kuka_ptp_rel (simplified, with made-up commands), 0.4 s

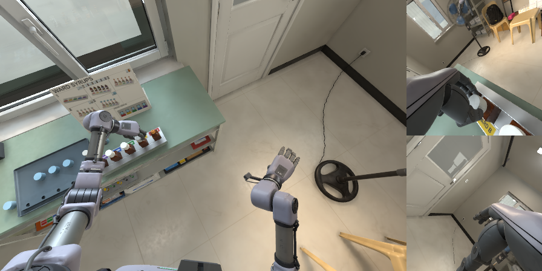R joints -26 7 135 139 57 -140, 390 -303 244, 37 -38 -85, 75 -42 52, 96, tips 15 -12 123, 26 105 124, 5 106 125, -16 106 122, -40 102 103. L joints 16 29 76 63 -89 -83, 469 385 133, 1 1 -100, -23 97 1, 26, tips 15 -26 124, 22 -66 125, 5 -67 125, -12 -43 55, -28 -40 51. Torso joints 609. Base. Camera 216 6 916, 36 4 -93, 10 -99 0

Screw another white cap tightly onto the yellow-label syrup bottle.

R: PTP_REL {A1 -0.25, A2 -0.27, A3 0.09, A4 -0.14, A5 -0.18, A6 -0.06}
L: PTP_REL {A1 13.50, A2 -6.47, A3 -18.70, A4 -14.11, A5 -17.61, A6 -34.47}
L: GRIP(10.9)
